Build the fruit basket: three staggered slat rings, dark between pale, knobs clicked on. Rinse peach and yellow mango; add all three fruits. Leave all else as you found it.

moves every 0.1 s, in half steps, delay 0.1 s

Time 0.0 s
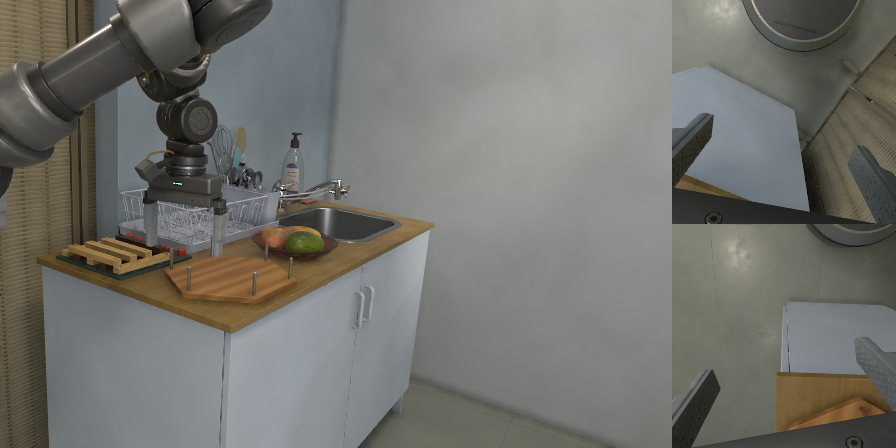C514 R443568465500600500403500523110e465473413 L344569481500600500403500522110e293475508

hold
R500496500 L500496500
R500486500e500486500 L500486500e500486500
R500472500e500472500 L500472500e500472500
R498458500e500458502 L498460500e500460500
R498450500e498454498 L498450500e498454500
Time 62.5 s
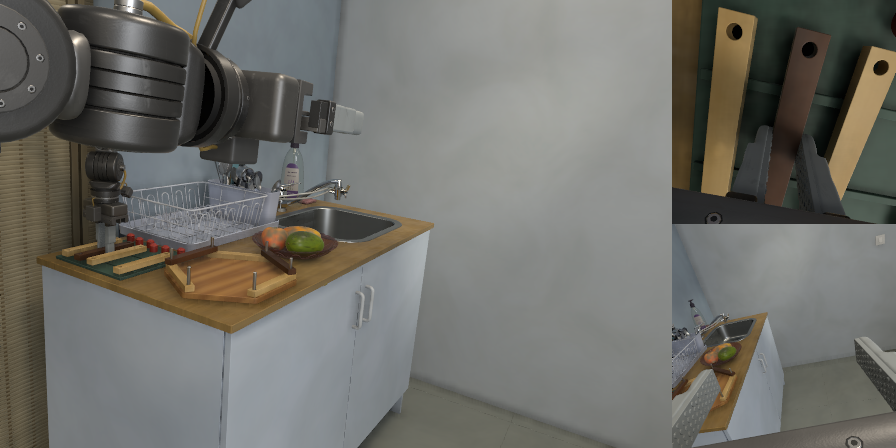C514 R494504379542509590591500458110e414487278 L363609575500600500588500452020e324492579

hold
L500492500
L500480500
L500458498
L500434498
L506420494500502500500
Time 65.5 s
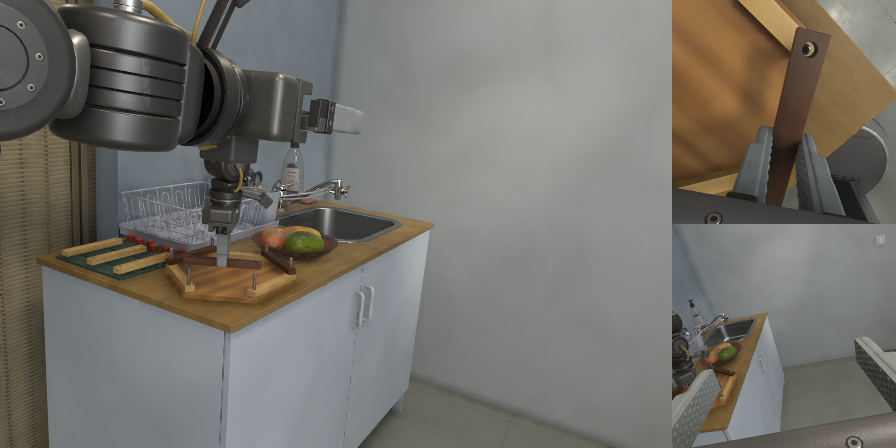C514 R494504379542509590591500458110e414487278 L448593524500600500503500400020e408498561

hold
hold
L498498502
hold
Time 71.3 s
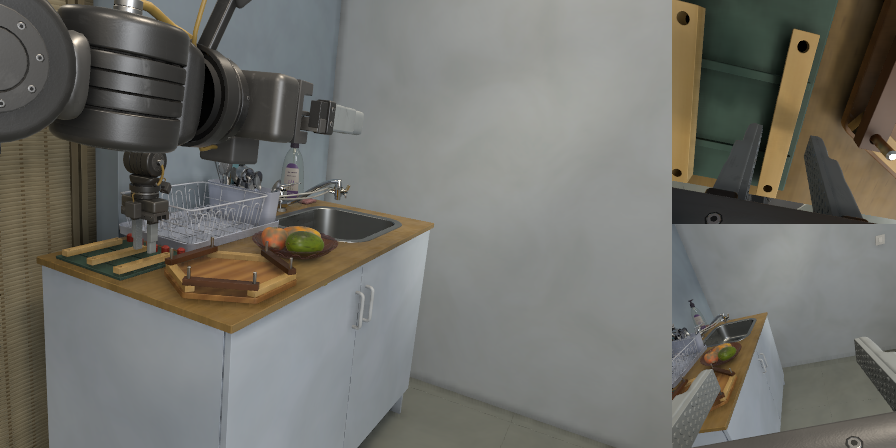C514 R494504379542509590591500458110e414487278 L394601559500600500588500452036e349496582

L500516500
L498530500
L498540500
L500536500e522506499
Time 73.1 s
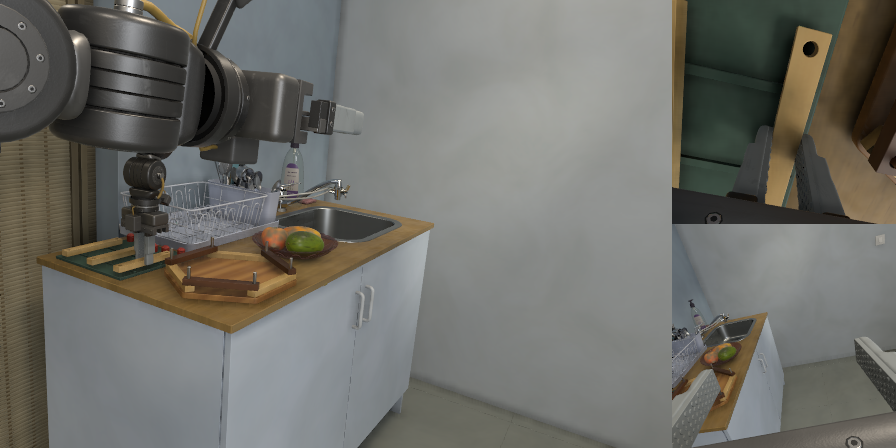C514 R494504379542509590591500458110e414487278 L394607559500600500588500452020e352497582

L506420498
L520420495
L543434488
L569452484
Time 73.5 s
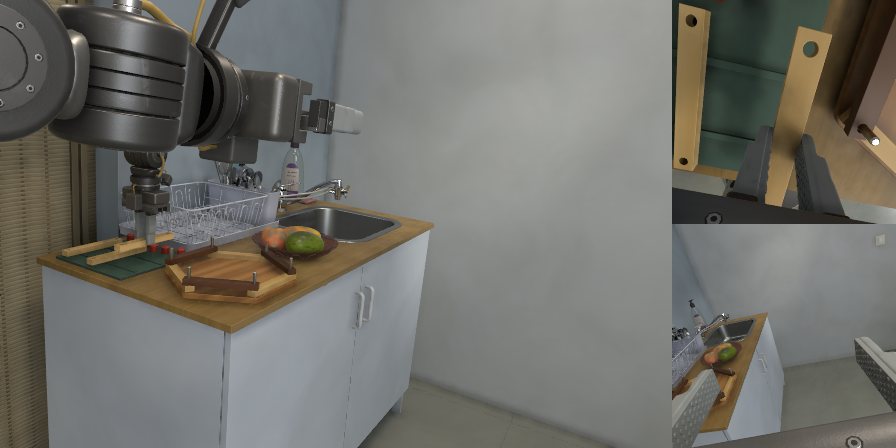C514 R494504379542508590591500458110e414487278 L396592558501600500588500452020e349494582

L597472477
L618488472
L630496467e632500475
L634500465
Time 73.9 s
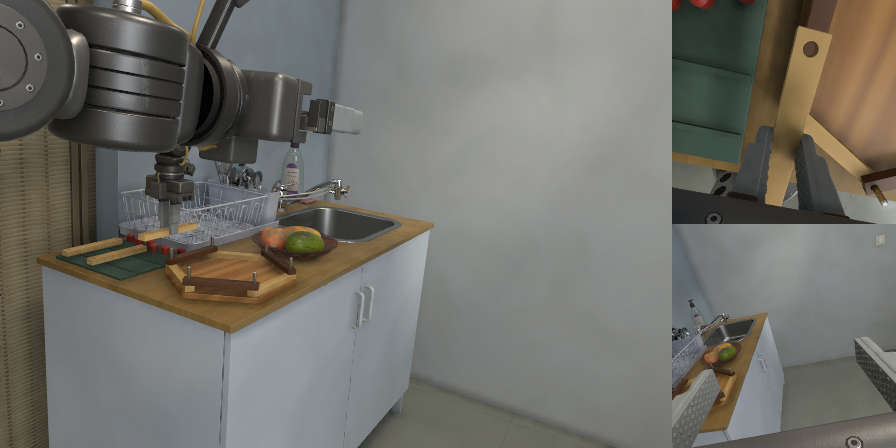C514 R494504379542509590591500458110e414487278 L416587554500600500588500452020e371495580

L634498467
L634500467
L632498467
L634500467
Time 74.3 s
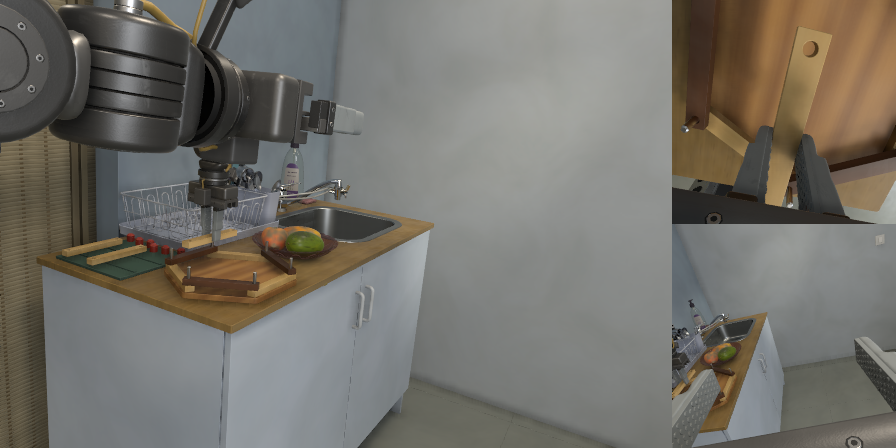C514 R494504379542509590591500458110e414487278 L439587548499600500588500452020e389495573

L632500467e612492422
L628502469e609488414
L604508476e589492421
L567520484e555512443
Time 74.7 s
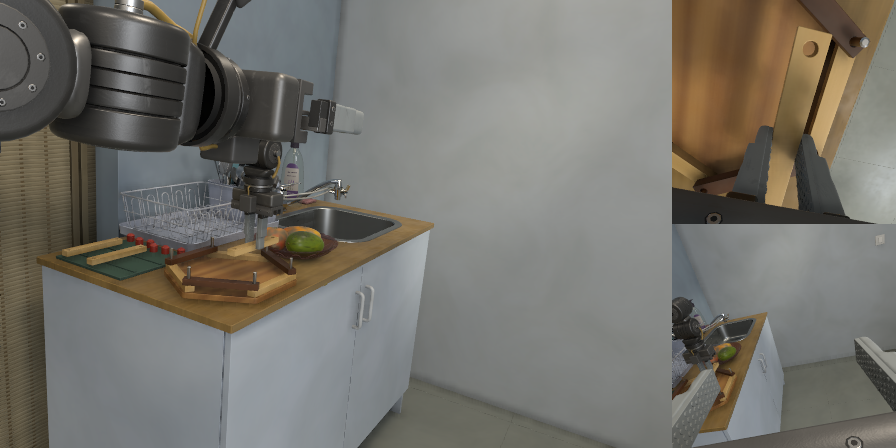C514 R494504379542509590591500458110e414487278 L465588542499600499588500452020e412495558

L530526494e526516469
L508526502
L500514504
L498508502
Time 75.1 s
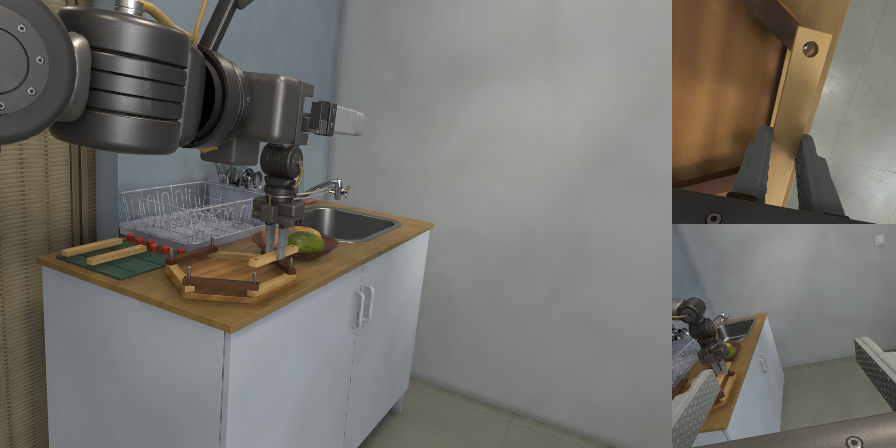C514 R494504378542509590591500458110e414487278 L474592539500600500588500452020e420497550

hold
hold
hold
hold
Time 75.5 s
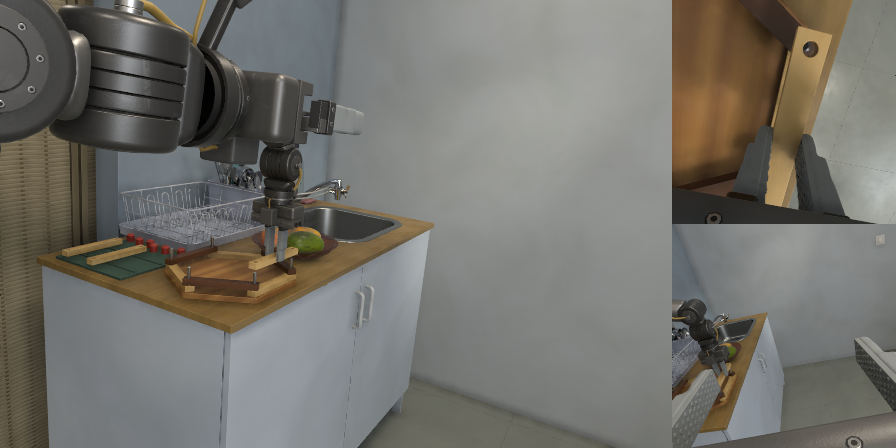C514 R494504378542509590591500458110e414487278 L474593539500600500588500452020e420498550

hold
hold
L498498500
hold
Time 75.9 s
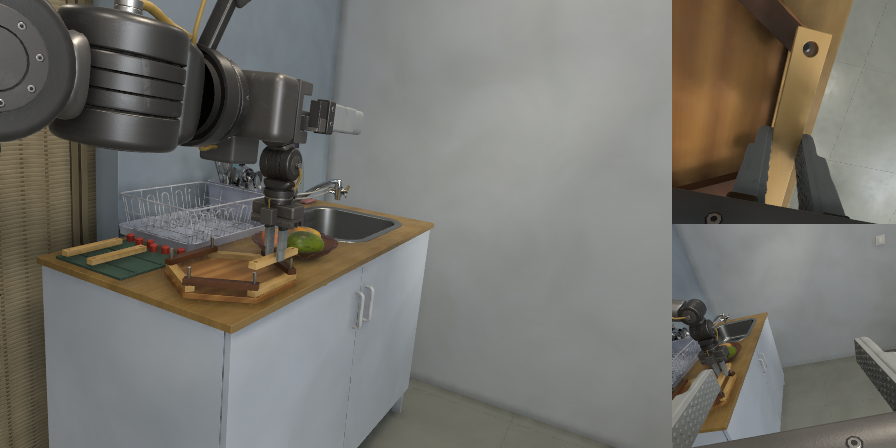C514 R494504379542509590591500458110e414487278 L474593540500600500588500452020e420497550

hold
hold
L500506502
L500510502
L500518500
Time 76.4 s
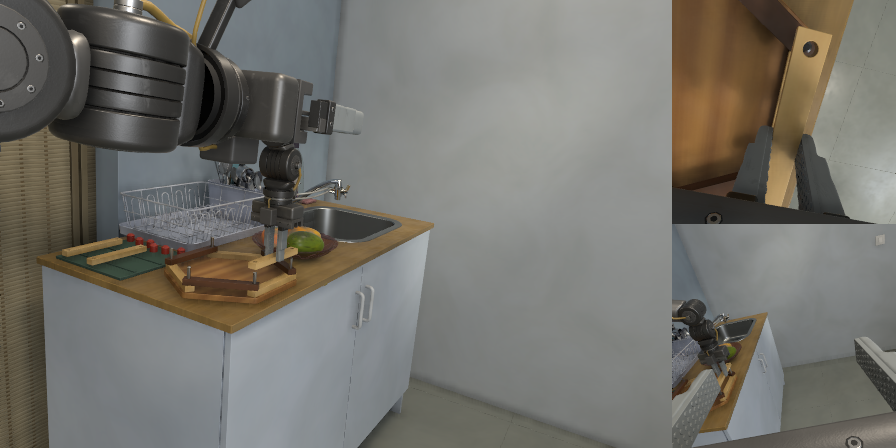C514 R494504379542509590591500458110e414487278 L474594540500600500588500452020e420498550

L500522500
L498530500
L498534500
L500528500
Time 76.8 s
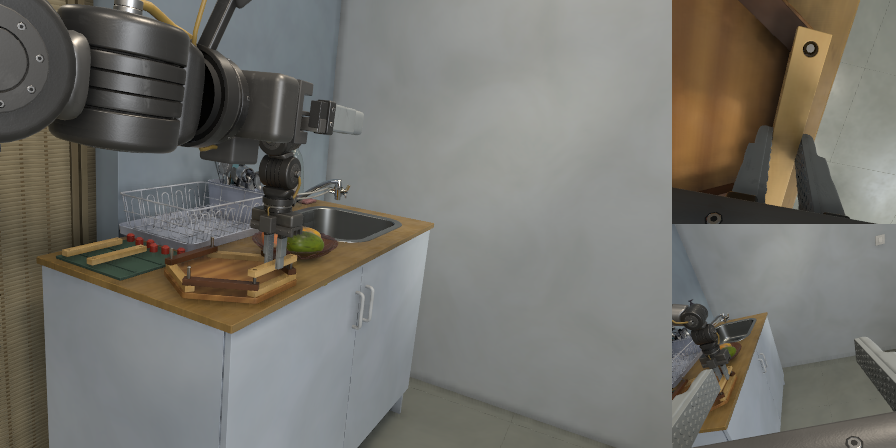C514 R494504379542509590591500458110e414487278 L474599540500600500588500452020e420501548

L500518500
L500508500
hold
hold
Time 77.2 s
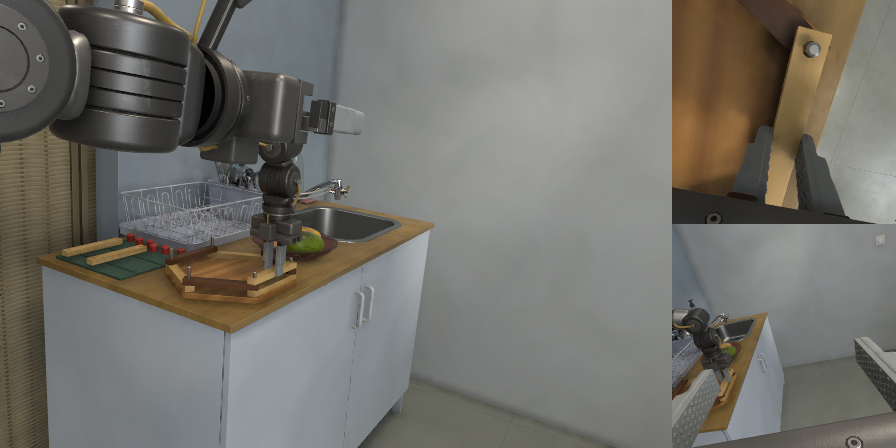C514 R494504379542509590591500458110e414487278 L474602540500600500588500452020e421503548

L500500500500498500516
hold
L500500500500500500500
hold
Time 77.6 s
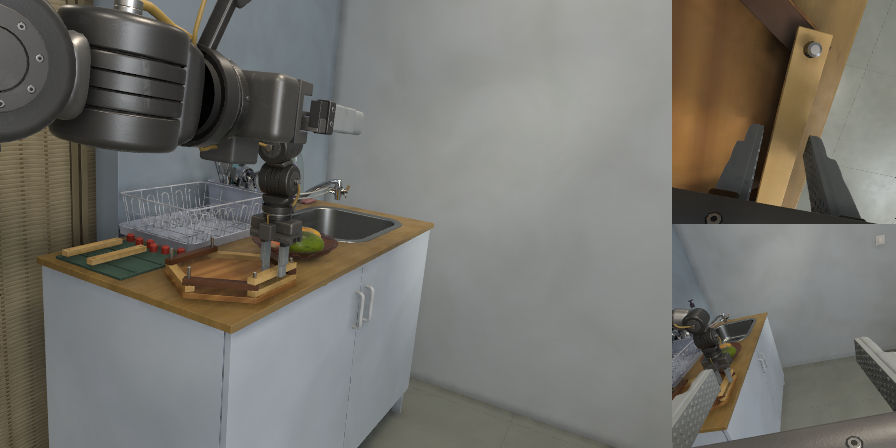C514 R494504379542509590591500458110e414487278 L474602540500600500588500453036e421503548

L500492500
L500482500
L496464502
L486448505
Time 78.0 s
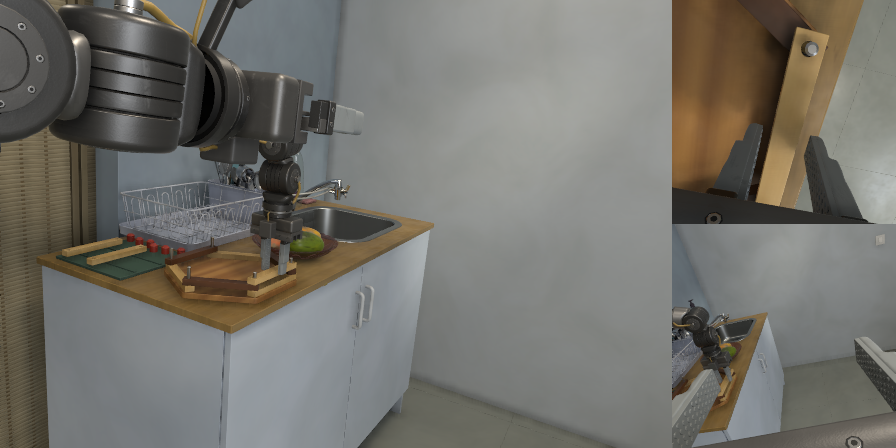C514 R494504379542509590591500458110e414487278 L474598540500600500588500453036e420501549

L463444512
L431458520
L402478529
L382492537
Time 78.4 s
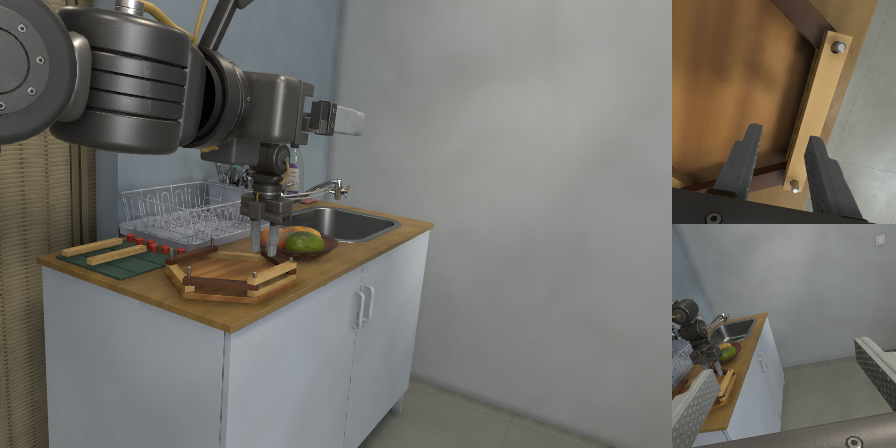C514 R494504378542508590591500458110e414487278 L462590543500600500588500453036e409496560

L374500539e396488574
L370502539
L372500537
L370500539
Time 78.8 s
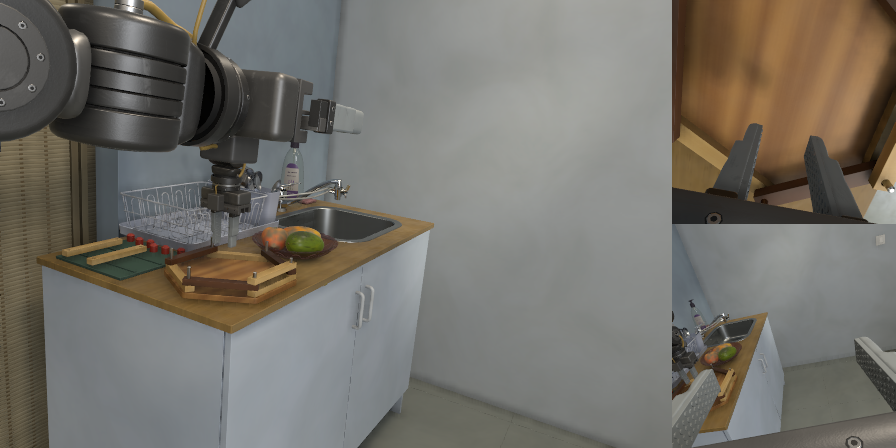C514 R494504379542509590591500458110e414487278 L437590551500600500588500453036e388494574

L370500539
L372500539
L370500539
L370500539
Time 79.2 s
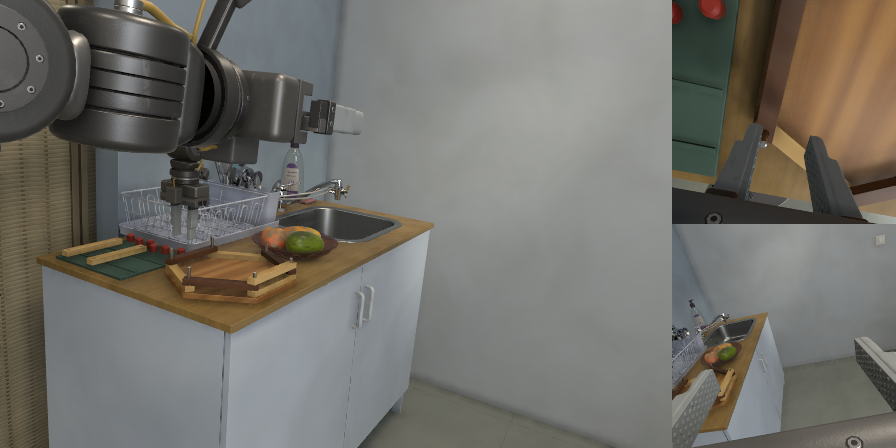C514 R494504379542509590591500458110e414487278 L411590559500600500588500452036e362494581

L372500539
L372500537
L382506533e373494487
L396516530e393498484
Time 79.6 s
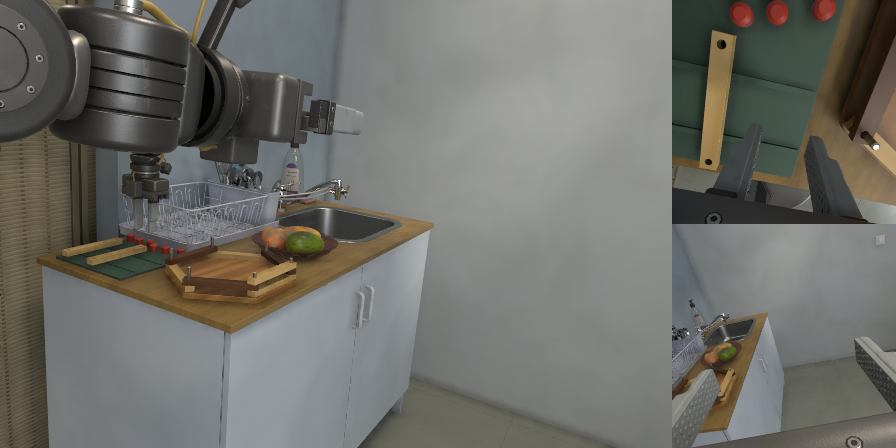C514 R494504379542509590591500458110e414487278 L389590565500600500588500452036e341492582

L421532524e423502486
L445544517
L467548512
L486540507
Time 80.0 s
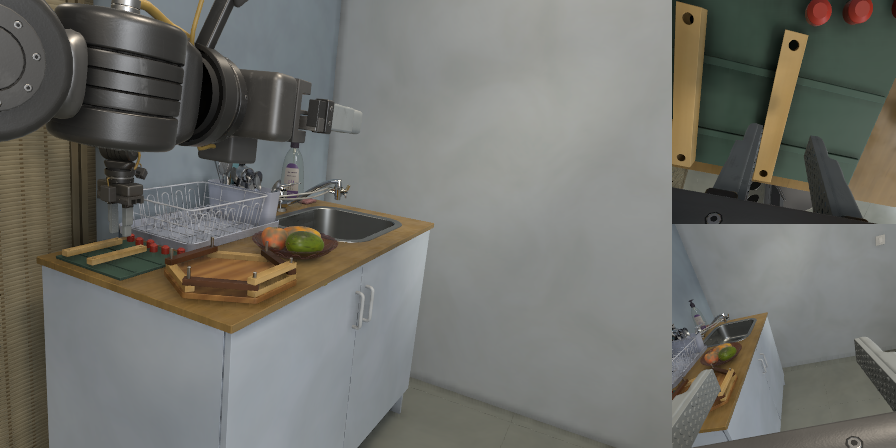C514 R494504379542509590591500458110e414487278 L374596569500600500588500452036e325492580

L496526502
hold
hold
hold
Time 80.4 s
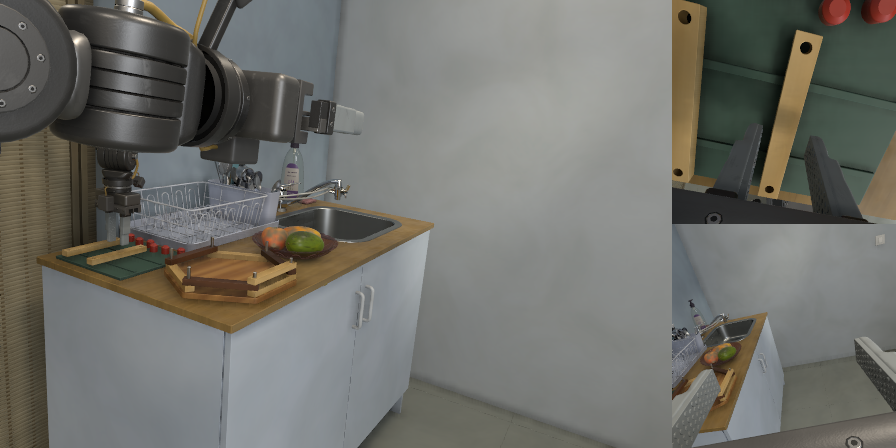C514 R494504379542509590591500458110e414487278 L373601570500600500588500452036e326493580

hold
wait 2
L502500500
L502500498
L502500498
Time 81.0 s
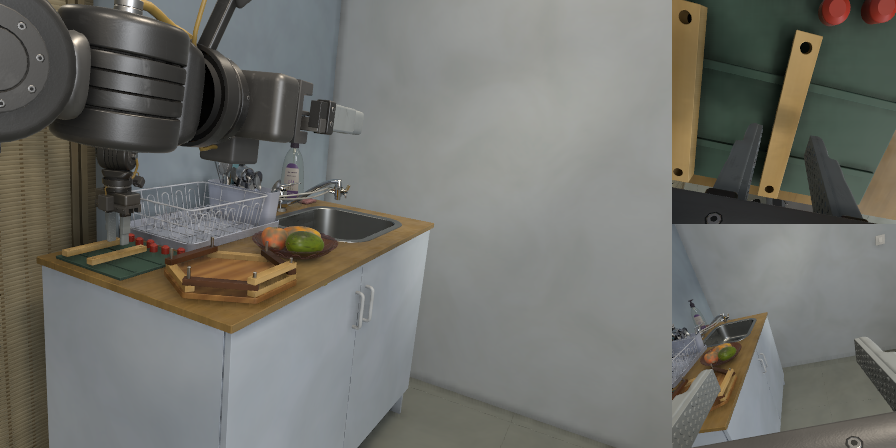C514 R494504379542509590591500458110e414487278 L373601570500600500588500453036e327493580

hold
hold
L500508500
L500516500
L500530500
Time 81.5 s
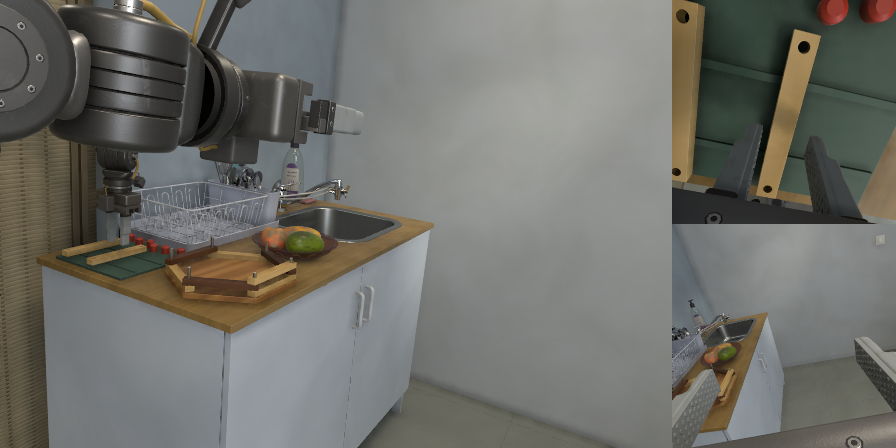C514 R494504379542509590591500458110e414487278 L373602570500600500588500452036e328493580

L500538500
L500536500
L500526500
L500512500
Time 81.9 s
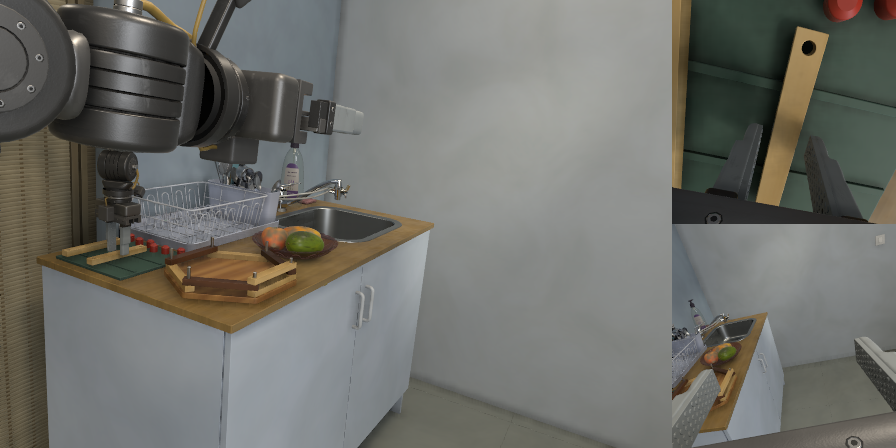C514 R494504379542509590591500458110e414487278 L373608570500600500588500453036e332494581

hold
hold
hold
hold
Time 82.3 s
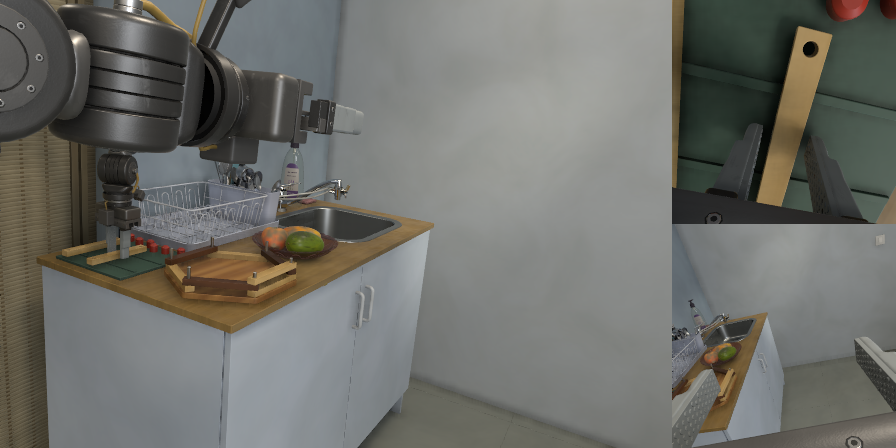C514 R494504379542509590591500458110e414487278 L373609570500600500588500453036e333494581

L500500500500500500464
hold
hold
hold
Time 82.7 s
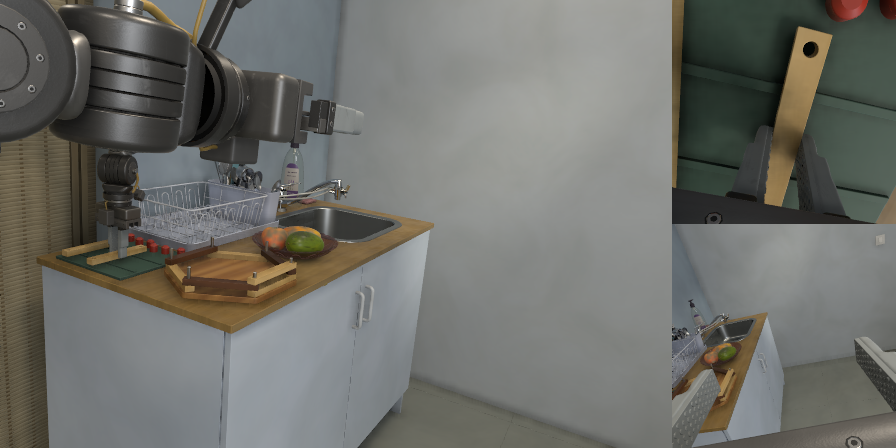C514 R494504379542509590591500458110e414487278 L373610570500600500588500453020e333494581

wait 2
L500492500
L500480500
L500458500
L500434498
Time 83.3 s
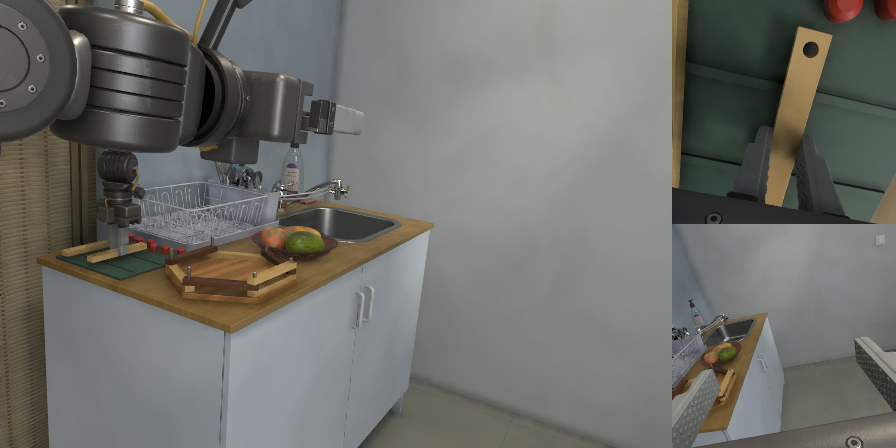C514 R494504379542509590591500458110e414487278 L373606570500600500588500452020e330493581

L506422494500496500500
L519422487500488500500
L539434474500474500500
L564452460500460502500
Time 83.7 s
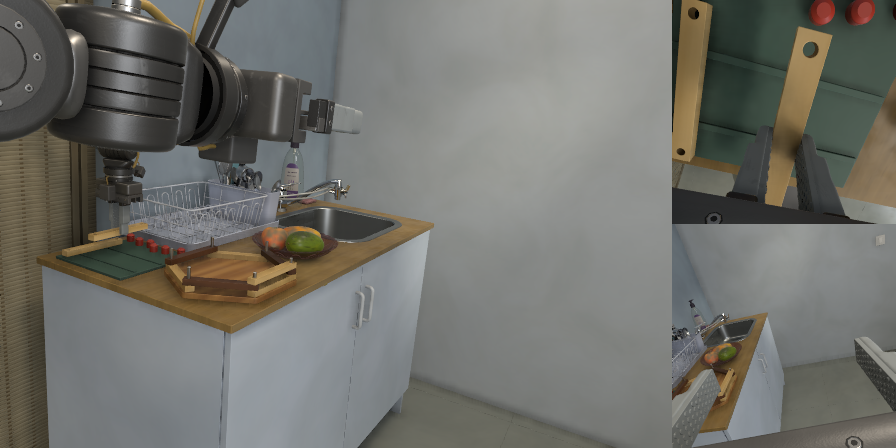C514 R494504379542508590591500458110e414487278 L375592568501600500590499457020e324491579

L587474445500448502500
L604490432500436502500
L612498424500430500500
L616498422500426500500
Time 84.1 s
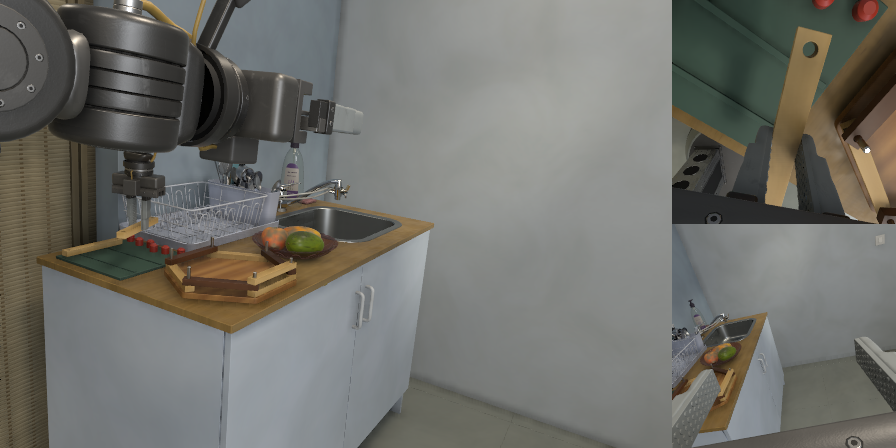C514 R494504379542509590591500458110e414487278 L393587557500600500600500494020e341493582

L614500424500428500500
L610502426498430500500e642506474
L590510439498442500500
L558520461500462500500
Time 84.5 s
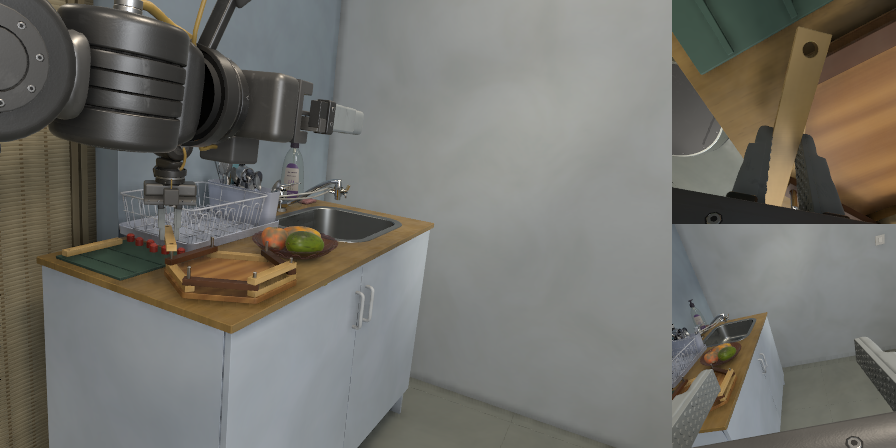C514 R494504379542509590591500458110e414487278 L415588542500600500591501541020e371495580

L527528479500480500500
L508524492500492498500
L500514500
hold
